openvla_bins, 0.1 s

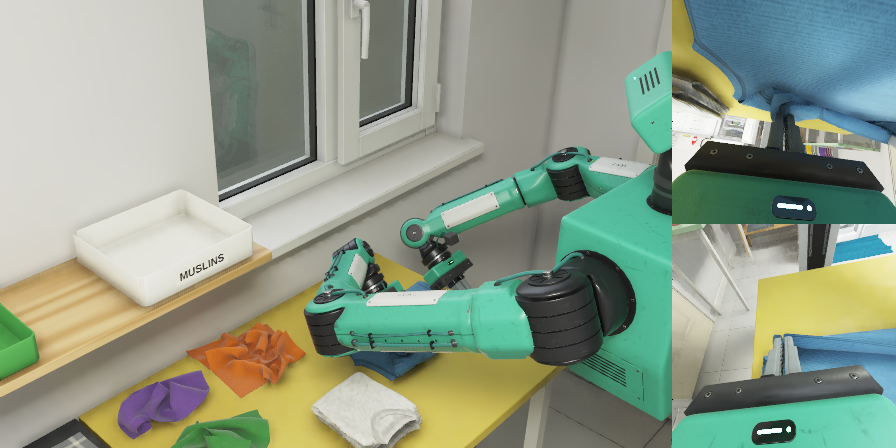R 315 182 1887, 61 77 -20, -67 37 -65, 4. L 151 248 1764, 54 83 -11, 68 -36 64, 4. Base. Camera 1907, 0 -87 -49

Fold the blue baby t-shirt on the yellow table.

128 128 128 128 128 128 9 128 128 128 128 128 128 9 128 128 128
